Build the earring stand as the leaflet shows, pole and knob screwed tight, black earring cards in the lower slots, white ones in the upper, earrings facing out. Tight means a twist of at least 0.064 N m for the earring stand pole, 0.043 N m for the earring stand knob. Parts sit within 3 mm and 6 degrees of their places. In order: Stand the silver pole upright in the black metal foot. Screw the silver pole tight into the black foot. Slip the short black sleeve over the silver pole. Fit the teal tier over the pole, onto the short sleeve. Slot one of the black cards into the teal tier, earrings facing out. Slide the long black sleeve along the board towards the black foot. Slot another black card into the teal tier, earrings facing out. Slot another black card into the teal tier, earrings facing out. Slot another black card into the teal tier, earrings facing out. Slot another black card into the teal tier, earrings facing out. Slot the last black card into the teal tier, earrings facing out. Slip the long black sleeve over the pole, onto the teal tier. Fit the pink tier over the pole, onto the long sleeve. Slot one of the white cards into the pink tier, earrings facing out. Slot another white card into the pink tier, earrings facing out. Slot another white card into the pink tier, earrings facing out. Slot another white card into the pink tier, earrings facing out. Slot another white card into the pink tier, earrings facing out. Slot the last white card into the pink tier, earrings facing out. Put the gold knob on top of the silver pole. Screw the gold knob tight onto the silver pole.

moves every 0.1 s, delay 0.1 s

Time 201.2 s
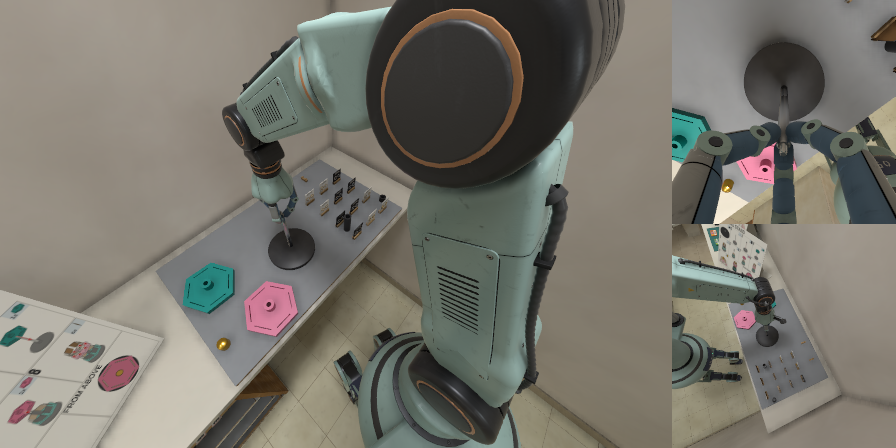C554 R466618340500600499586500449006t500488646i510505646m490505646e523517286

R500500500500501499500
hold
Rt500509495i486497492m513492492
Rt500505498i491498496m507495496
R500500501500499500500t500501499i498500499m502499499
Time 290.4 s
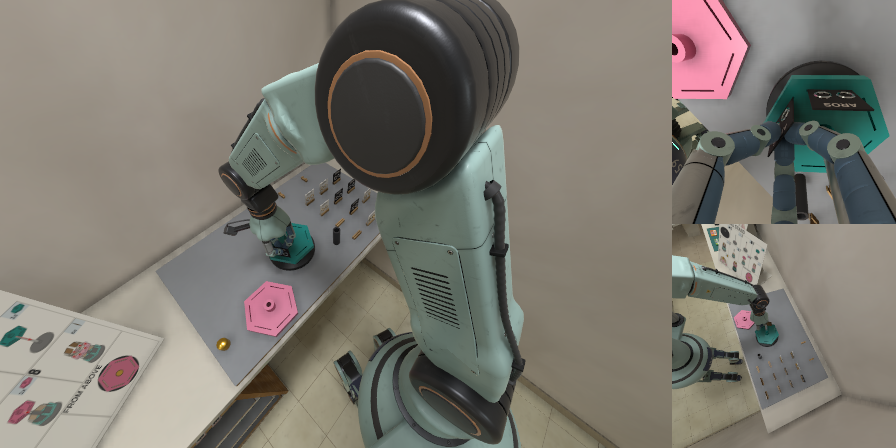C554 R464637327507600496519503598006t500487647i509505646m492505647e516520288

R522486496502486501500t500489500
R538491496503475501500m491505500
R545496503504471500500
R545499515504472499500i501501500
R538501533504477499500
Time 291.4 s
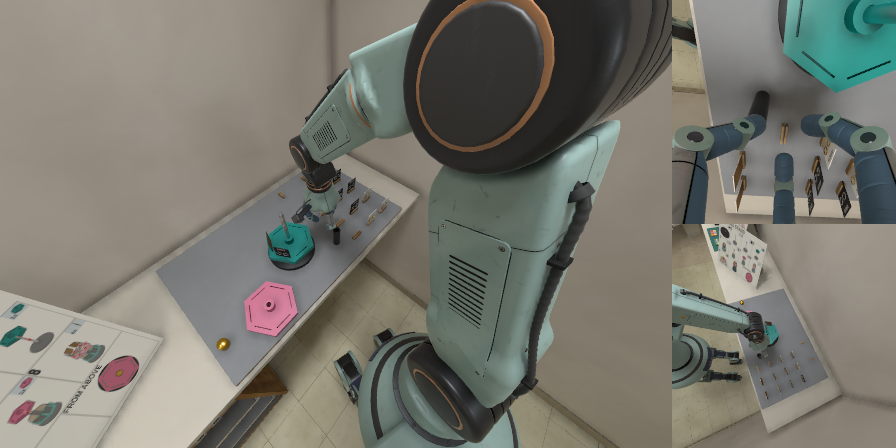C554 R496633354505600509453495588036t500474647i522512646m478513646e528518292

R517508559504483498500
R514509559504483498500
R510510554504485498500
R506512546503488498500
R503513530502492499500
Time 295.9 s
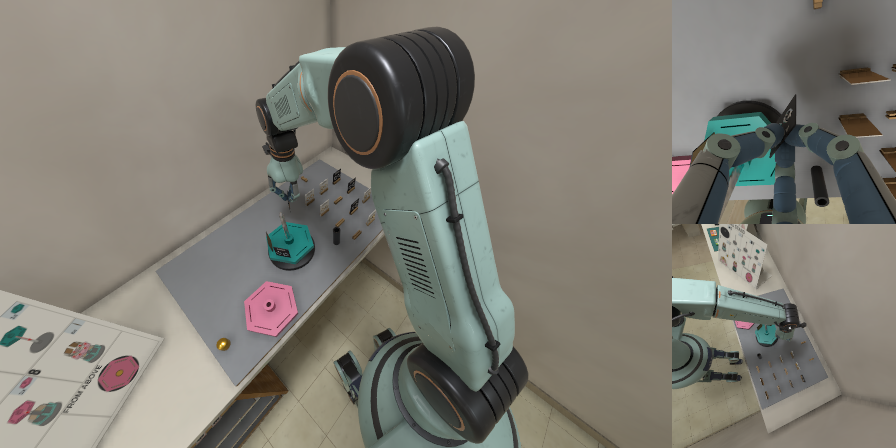C554 R463628364492600497600508503000t500492647i506505646m494505646e515529303

R486497469492543501500
R491500468493538500500
R494502471493531499500
R498506482495519499500
R500508492498508500500
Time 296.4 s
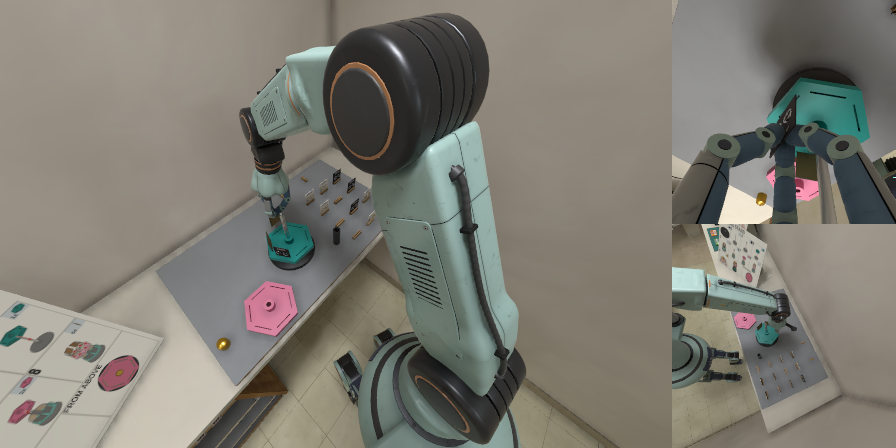C554 R457628349488599491578504438000t500492647i506505646m494505646e515525298

R500507498
R500504499
R500502500
hold
hold
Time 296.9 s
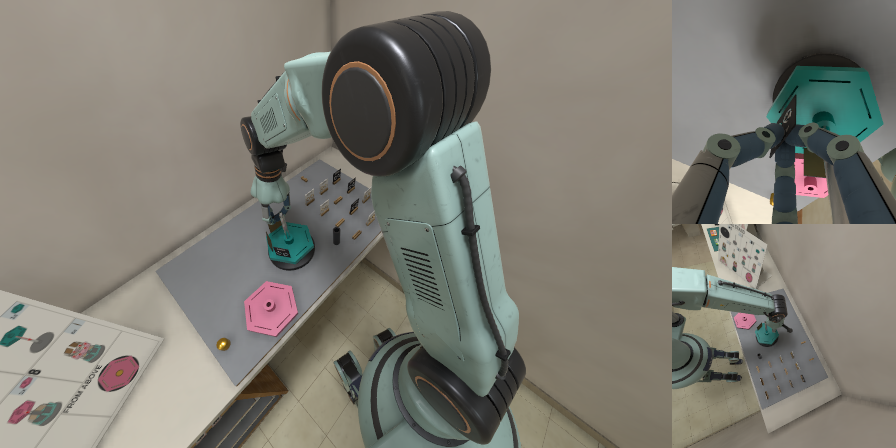C554 R457631347487599490576503435000t500492647i506505646m494505646e515525298

hold
R500504500502501498500
R499507499504502497500
R499507499
R500506500502500500500
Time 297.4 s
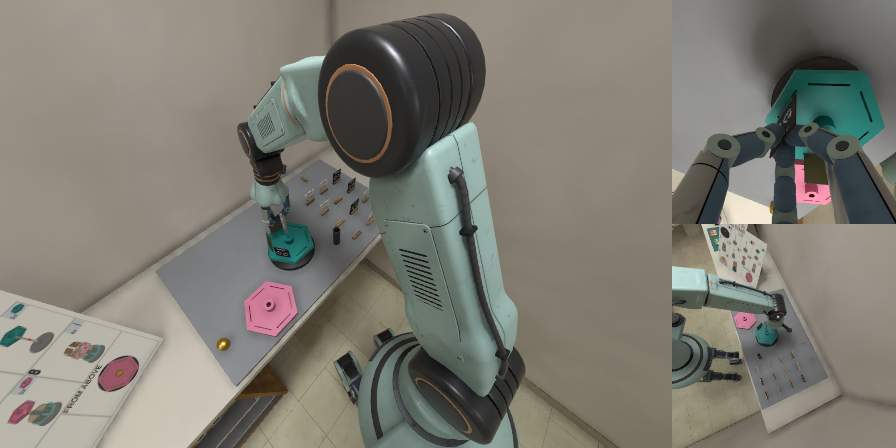C554 R457633347490599494575503434000t500492647i506505646m494505646e514526297

hold
hold
hold
R500502500
R500504500
R500506500
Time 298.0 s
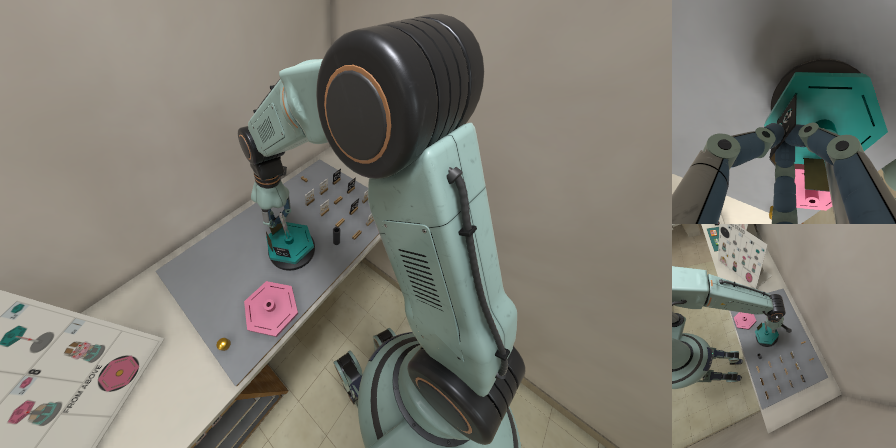C554 R457635347490599495575504434000t500492647i506505646m494505646e514526298

R500507501500500501500
R500506501
R500504500
hold
R500501500
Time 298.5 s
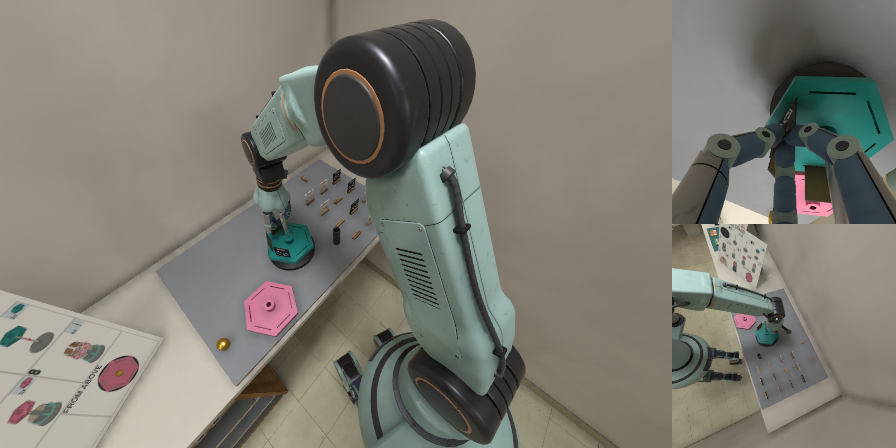C554 R457638348489599495575505434000t500492647i506505646m494505646e513527298

hold
hold
Rt500506497i494496496m505496497
R500499500t500502499i498499499m502499499
Rt500499500i501501500m499501500
R500498500t500497500i503501500m497502500
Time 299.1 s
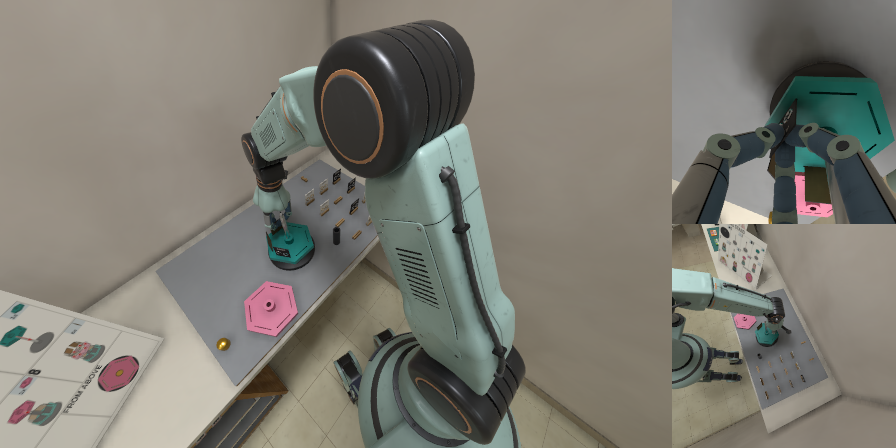C554 R457637348489599495575505434001t500491647i506505646m493505646e513527298

R500491502500499500500t500495500i505502500m496502500
R500485507500496500500t500482499i514507500m486507500
R503486522502485500500t500484499i514507500
R507491537504473501500t500489499m489505500
R515497538505463501500t500497500
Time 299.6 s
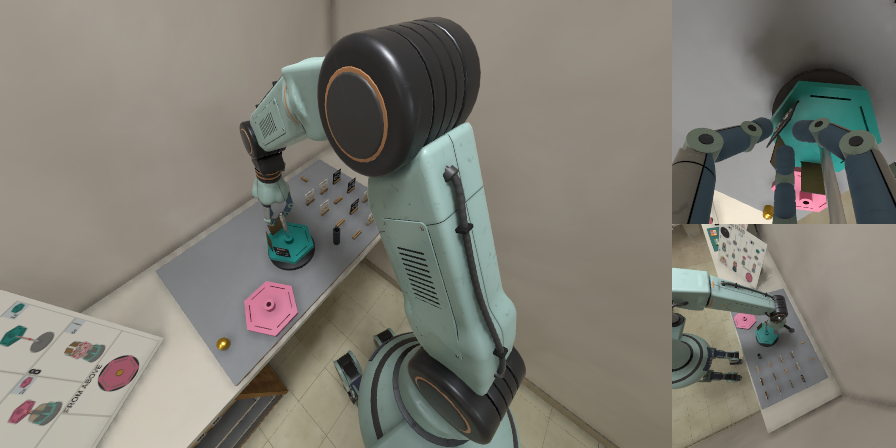C554 R457632355489599495585507448030t500475646i519511646m481512646e514528302

R523500531506457501500
R531502521507454501500
R534503512507453501500
R536504507507453500500
R537505505507453499500
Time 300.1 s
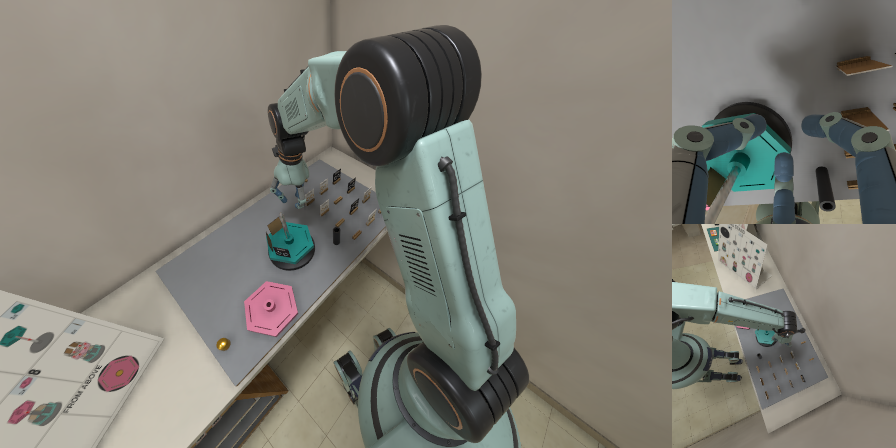C554 R472633367490599497595511528036t500474647i522513646m478513646e520528304

R536505506507453499500
R536505507506452499500
R536505508506452499500
R534505510506453498500
R534506511506452498500
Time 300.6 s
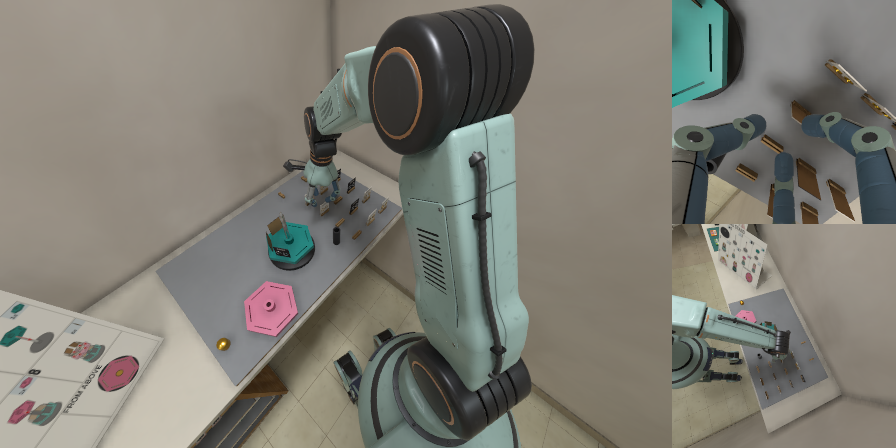C554 R492635371491600501537502593036t500474647i522513646m478513646e527525304

R534506510505453498500
R535505510505453497500
R535504509506453497500
R532505507505457497500
R527507505504464497500
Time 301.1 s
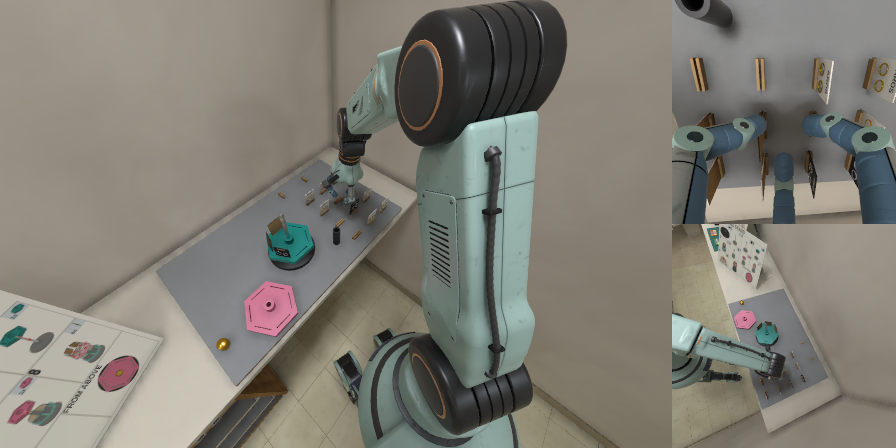C554 R511638377492600504451493587036t500474647i522513646m478513646e533525306

R519509503503475497500
R510510502502486498500
R504506501501494499500
hold
hold
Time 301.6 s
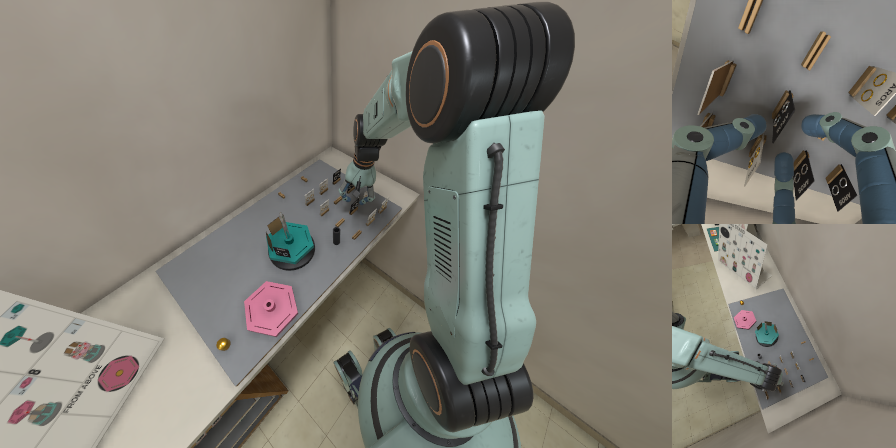C554 R518642378494600505425492566036t500474647i522513646m478513646e534526308

hold
R499507501t500505500i497498500m504498500
R498513501
R498514501t500505500
R499511500t500505500i497498500m504498500
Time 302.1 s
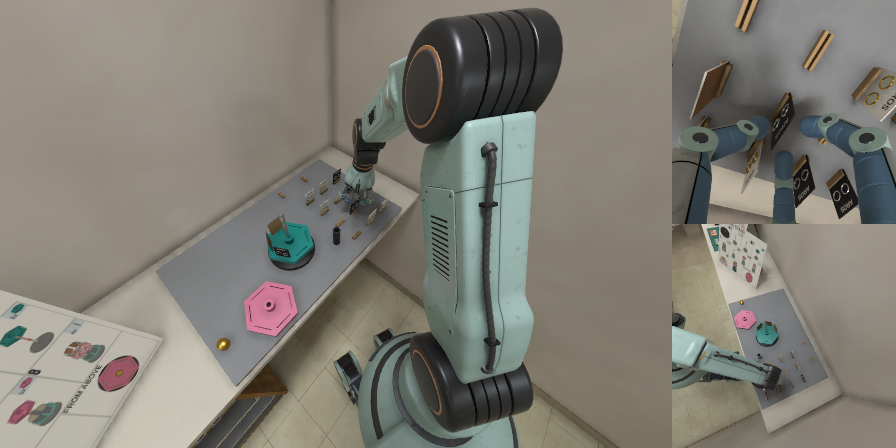C554 R518646379494600505425492566028t500478647i520512646m481511646e533527310

R500506500t500505500i497498500m504498500
Rt500505500i497498500m504498500
Rt500505500i496498500m504497500
Rt500505500i496498500m504497500
Rt500505500i496498500m504497500
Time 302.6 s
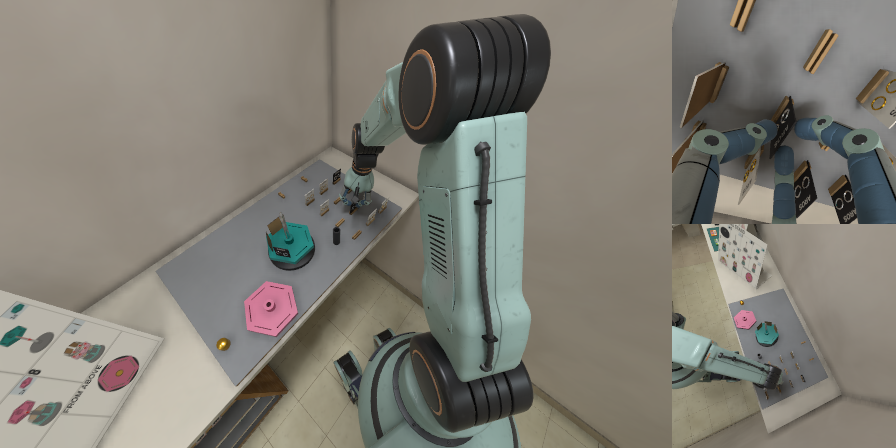C554 R517648379494600505425492566016t500486647i515509646m486508646e533528311

Rt500505500i496498500m504498500
Rt500505500i496498500m504498500
Rt500505500i496498500m504498500
Rt500505500i496498500m502499500
Rt500500499i496497500m500500499
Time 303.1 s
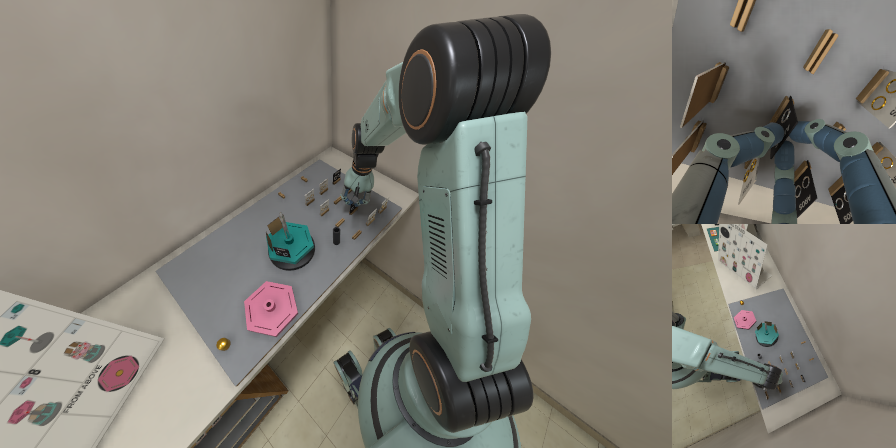C554 R517648379494600505425492566006t500492647i511507647m490506647e533528311

Rt500499499i496497500
R500499500i495496499m499499499
R500495500t500505498i498498498m503497498
R499489499t500509496i495496496m507495496
R493485491499500500500t500510496i495496496m509495496
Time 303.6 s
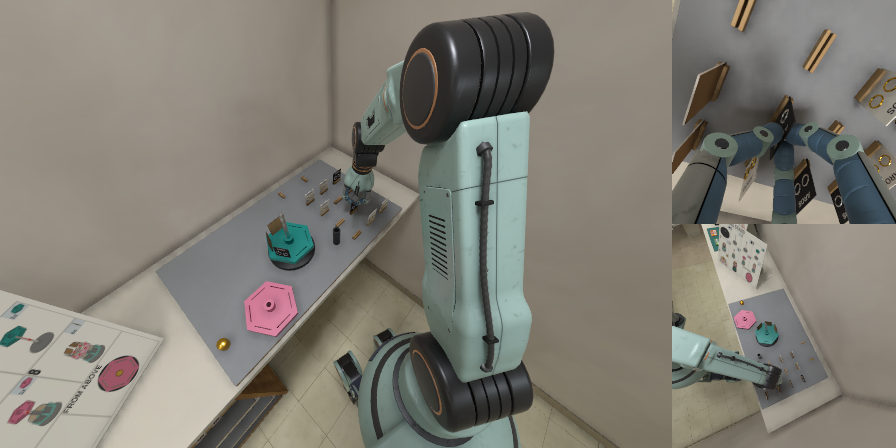C554 R517645378494600505425492566003t500492647i507506646m491506646e533527310

R485484482499500499500i495495496m507495496
R475485470498499498500m505494497
R467486461498499498500t500507497i495494496
R463486458498500498500
R463485457498500498500
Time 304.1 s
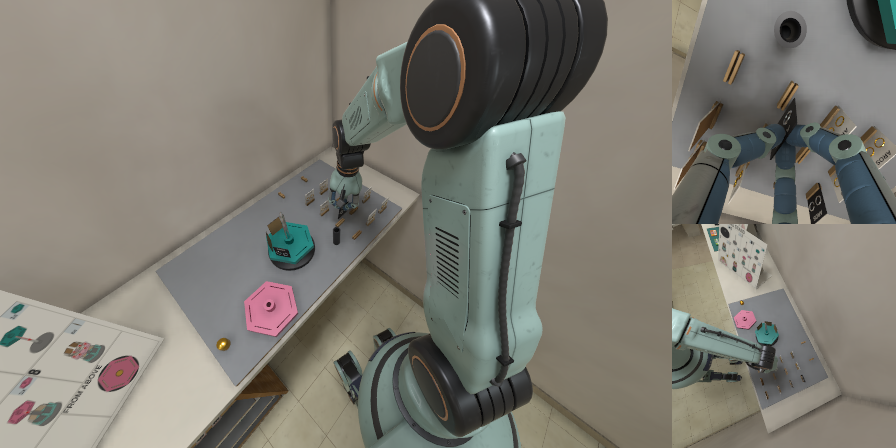C554 R503637361497600503425496566001t500492647i507506646m493505645e530520297

R464485456497500498500i494495496m506495496
R465486456
R464487458497500499500
R463487460497500498500
R465491467497500498500
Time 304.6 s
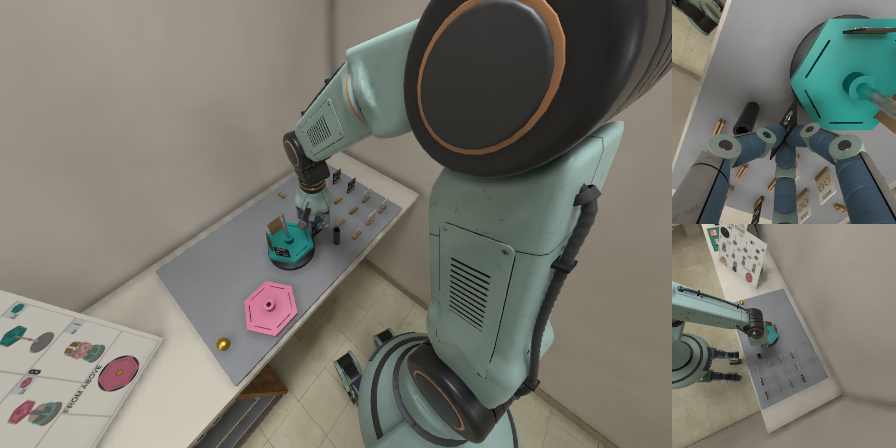C554 R484630338501600500425501566001t500493647i507506646m493506645e528515285

R471496476
R483502487498500500500
R493506495
R498506499499500500500
R499504500
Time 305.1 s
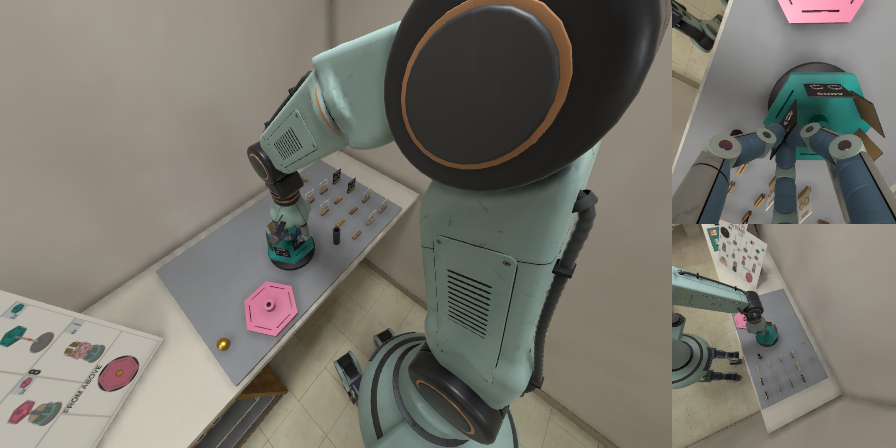C554 R476630331503600498425504566001t500493647i507506646m493506645e525516284

R499502500
hold
hold
R500504500498500497500
R500507500496500495500
R499508500497500496500
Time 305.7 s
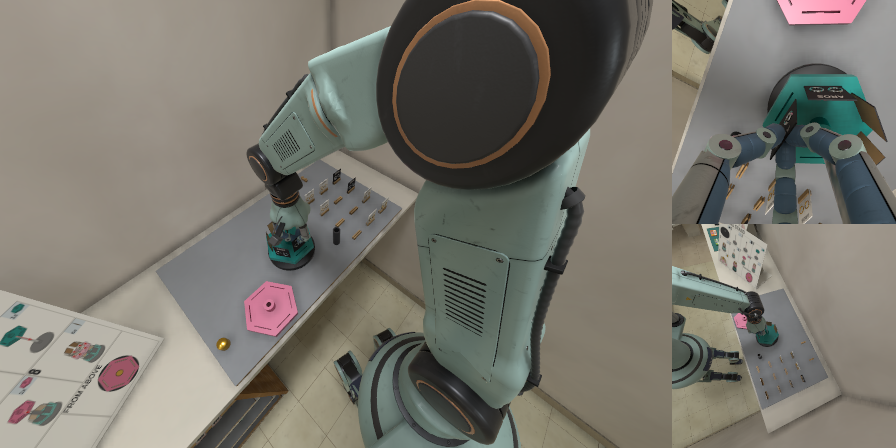C554 R476632331506600495425507566001t500493647i507506646m493506645e522517287

R500506500
R501503499
hold
hold
hold
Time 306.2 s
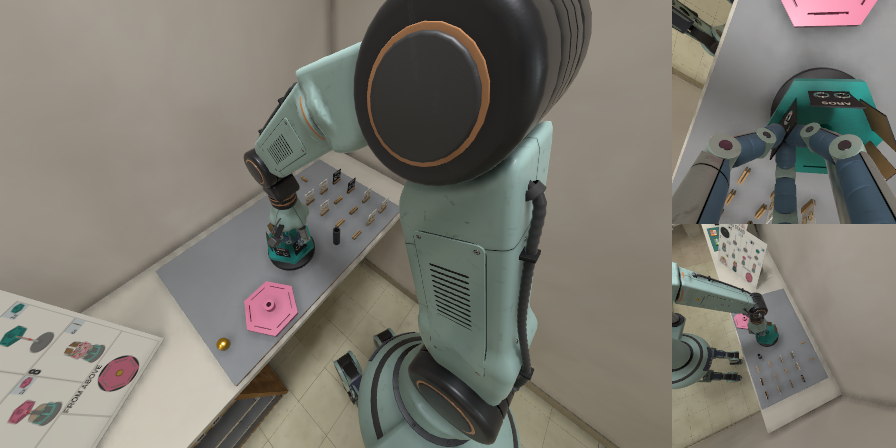C554 R476634331508599494425510565001t500493647i507506646m493506645e521518288

R500501501499500500500
hold
hold
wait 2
R500500499501500501500
hold
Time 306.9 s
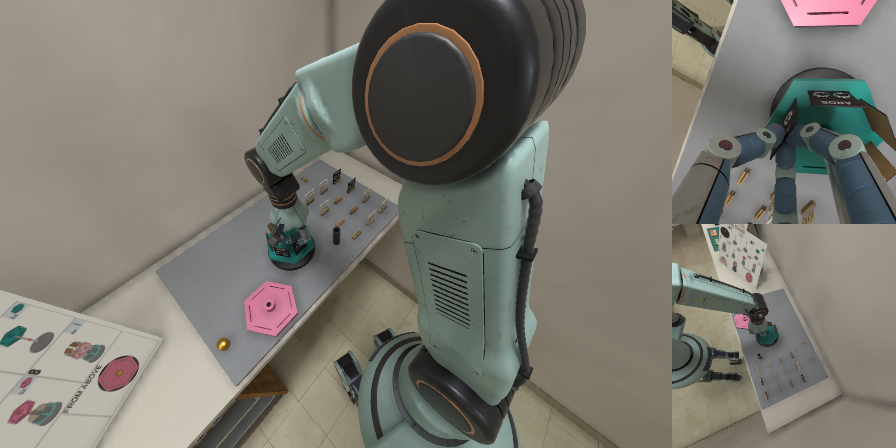C554 R476634331508599493425511565001t500493647i507506646m493506645e521518288

hold
R500500501
hold
hold
R500501500
R500503499
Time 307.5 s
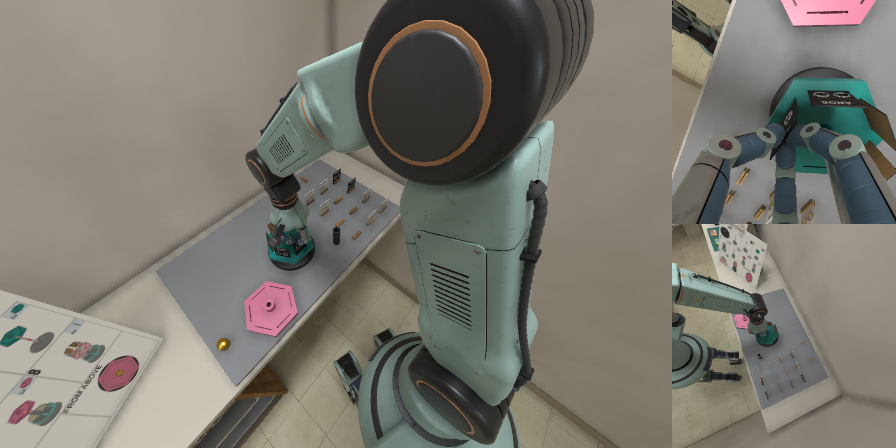C554 R476634331507600494425510565001t500493647i507506646m493506645e521518288

R500506499
R500507499500500499500
R500506499
R500504500
hold
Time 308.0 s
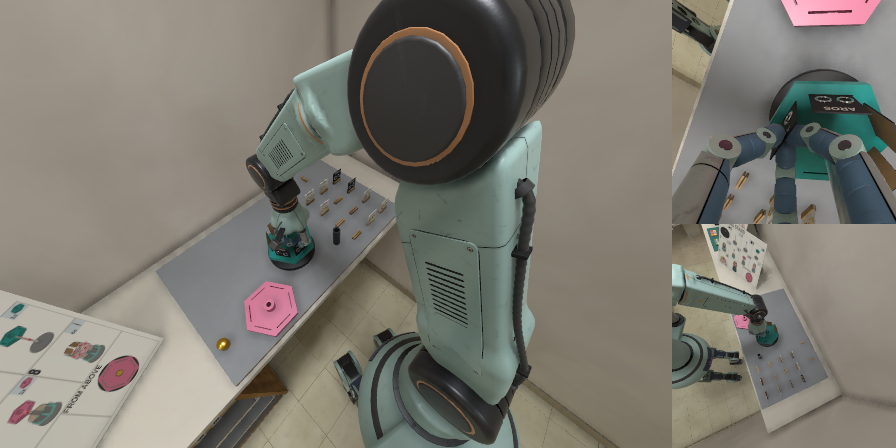C554 R476637330508600494425510565001t500493647i507506646m493506645e520519289

hold
Rm505495497
R500501500t500501498i499498498m500498499
Rt500490499i509503500m491503500
R500500500t500485500i515507501m485507501
R501492500t500485500i516508502m484508502
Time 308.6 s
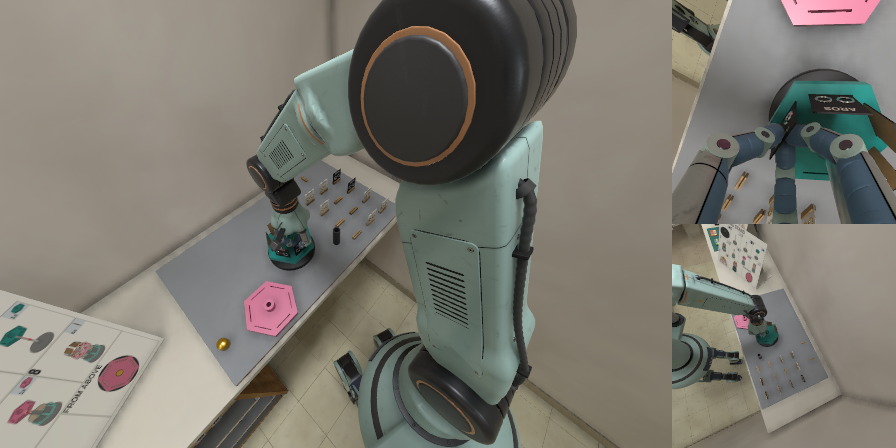C554 R476637330507600494425509565007t500488646i510506645m490506645e520519289

R505485502t500489500i510506501m490506501
R517485510t500494500
R529490519500500500500
R537497530501500501500
R539503540
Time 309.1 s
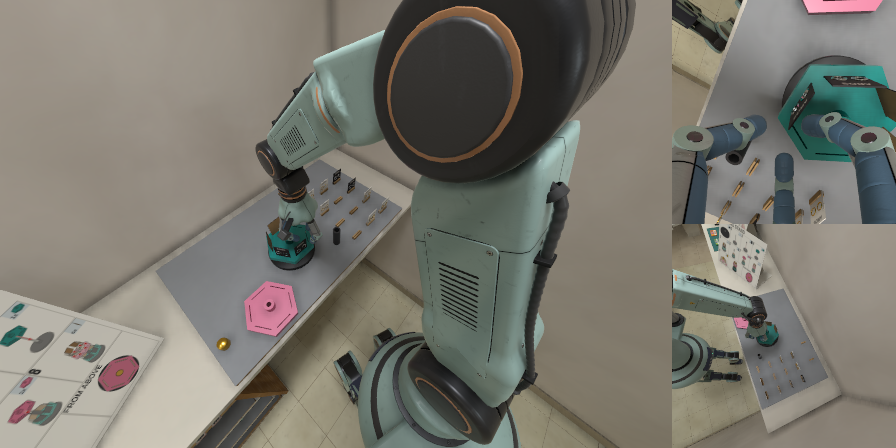C554 R485631337507600494425509565036t500474646i522513646m478513646e526517288

R532506548502500502500
R523507554504500503500
R519507557504500503500
R518507558504500503500
R521507557504500503500
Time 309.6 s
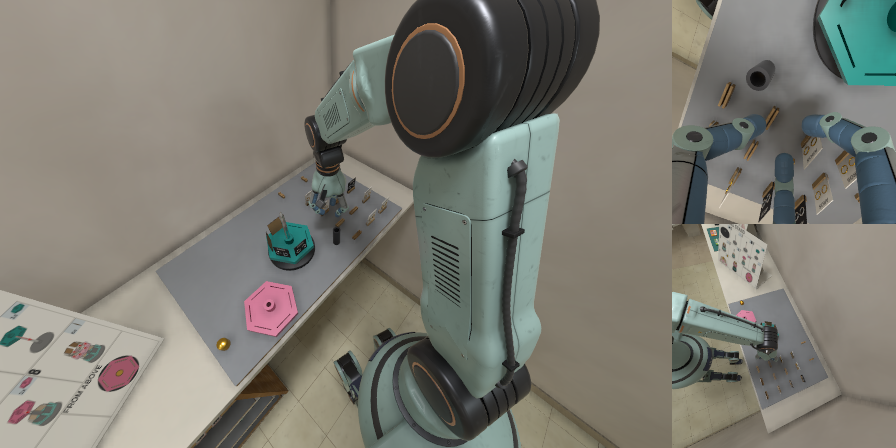C554 R500634365502600498425503566036t500474647i522513646m477513646e528523302

R524506555504500503500
R526506556504500503500
R525506554503500503500
R522508549503500502500
R518509541503500502500
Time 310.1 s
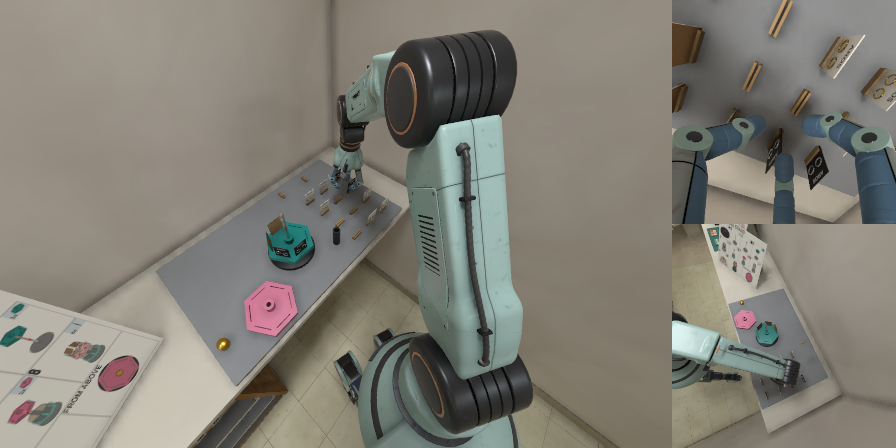C554 R512638394496600502425495566036t500474647i522513646m477513646e531536319

R511510528
R505511514
R501507505
R500503501
hold
